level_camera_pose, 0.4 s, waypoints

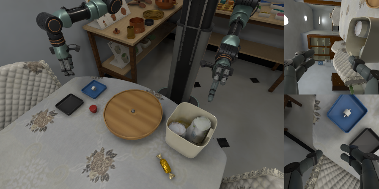R -368 498 614, 0 100 0, 18 0 -98, 39, tips 0 -29 145, 12 27 147, -12 28 147. L 246 392 367, -47 4 -88, 2 100 3, 75, tips 0 47 145, 12 -46 147, -12 -46 147. Base. Camera 611, -1 75 66, 100 1 0
R408624403500600500518500402039t500500500i500500500m500500500 L562598342453504412502600503075t500500500i500500500m500500500 B500500500

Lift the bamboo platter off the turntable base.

R408624404500600500518500402039 L561598342453504412502600503076 B466412380
